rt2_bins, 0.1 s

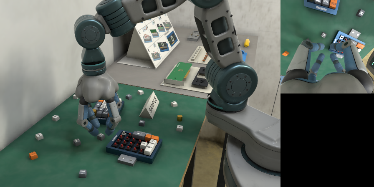R 510 -57 69, -8 3 -100, -74 67 8, 32, tips 0 -25 157, 25 0 157, 0 26 157, -26 0 157. Base. Camera 405 638 530, 0 -89 -46, -100 -1 1

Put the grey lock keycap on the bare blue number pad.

0 142 126 125 126 125 116 203 128 128 128 128 128 128 128 128 128 128 128 128 128 128 128
